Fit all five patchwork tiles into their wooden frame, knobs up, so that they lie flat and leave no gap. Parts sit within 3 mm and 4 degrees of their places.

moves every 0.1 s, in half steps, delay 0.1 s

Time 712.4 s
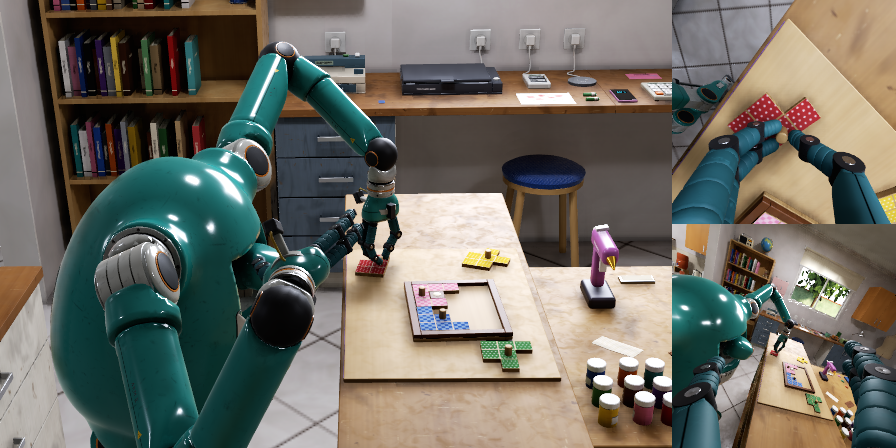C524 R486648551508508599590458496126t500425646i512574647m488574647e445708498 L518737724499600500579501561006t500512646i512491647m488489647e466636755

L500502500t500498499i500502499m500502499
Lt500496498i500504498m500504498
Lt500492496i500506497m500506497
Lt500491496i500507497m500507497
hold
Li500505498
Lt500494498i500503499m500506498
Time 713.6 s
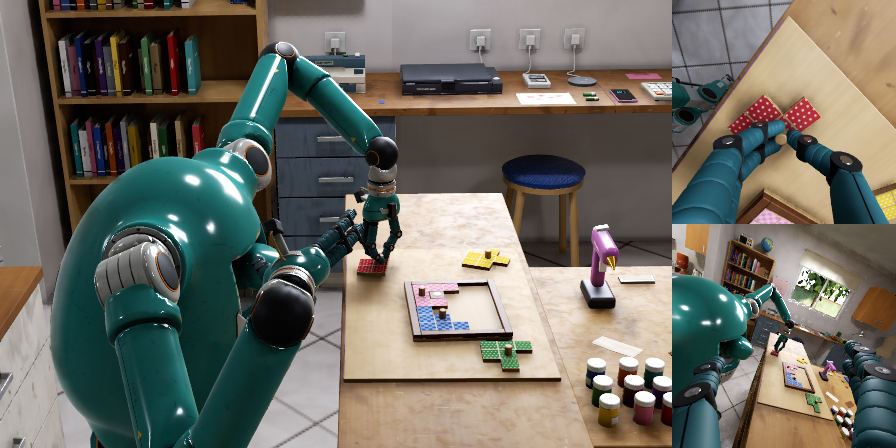C524 R486648551508508599590458496126t500425646i512574647m488574647e445708498 L520734722499600500579501561002t500511645i512493647m488490647e466635755

L549454439501494498500
L564460421500492500500
L572472409500492500500e594584494
L575486406500492500500e607588479
L576492404500492500500e612584458
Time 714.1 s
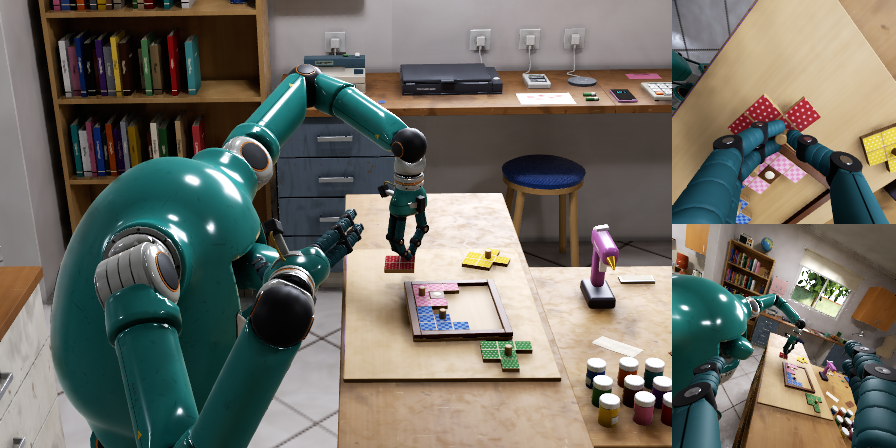C524 R486648551508508599590458496126t500425646i512574647m488574647e445708498 L535725704500600500576500565002t500511645i512493647m488490647e479649756

L574500407500492500500
L576496407499492497500i500504498
L572508406500492500500
L575506406500492500500
L574512407500492500500
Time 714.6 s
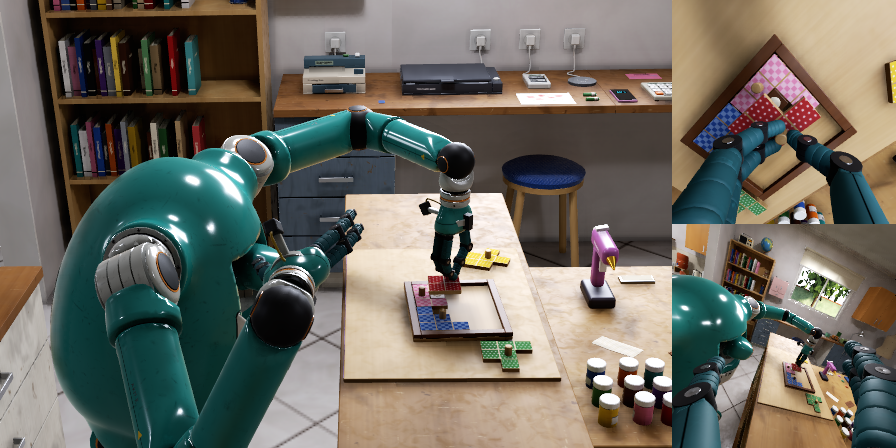C524 R486648551508508599590458496126t500425646i512574647m488574647e445708498 L557725676499600500570501571002t500511645i512493647m488490647e512670734

L569520414499492497500
L554524433499494497500t500493497m500507497
L537524453499496497500t500492497i500505498m500508497
L519518476t500491496
L508508491t500493497m500507497
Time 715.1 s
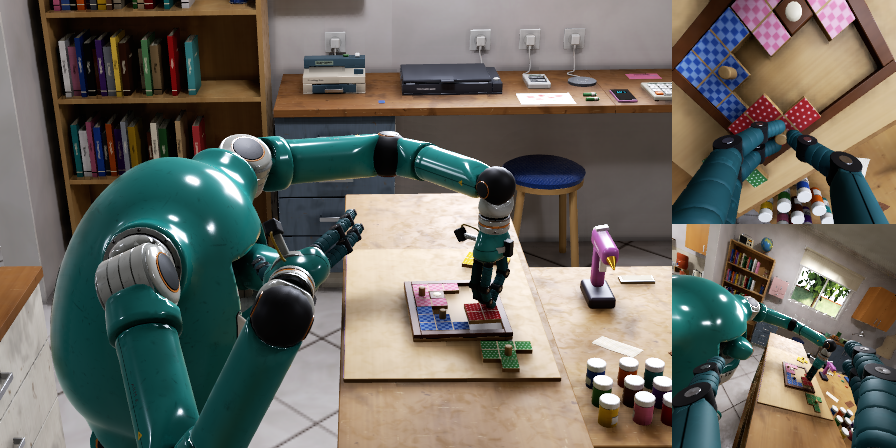C524 R486648551508508599590458496126t500425646i512574647m488574647e445708498 L570731660500600500566500575001t500510645i512493647m488490647e523676717

L503502499t500495498i500503499m500506498
hold
hold
hold
L499500502499500502500
L501500506494502505500
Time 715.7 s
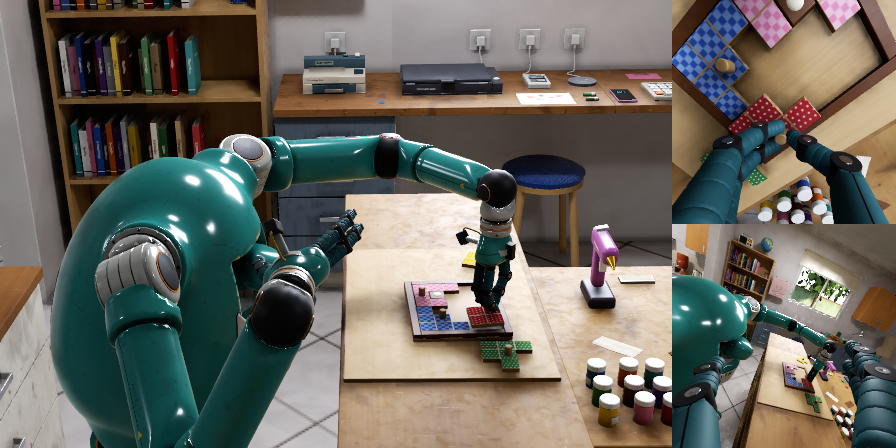C524 R486648551508508599590458496126t500425646i512574647m488574647e445708498 L570731660500600500566500575002t500510645i512493647m488490647e523676717

L503502509492506509500
L503506507493506507500
L499510502498502503500
L498512499
L500510500
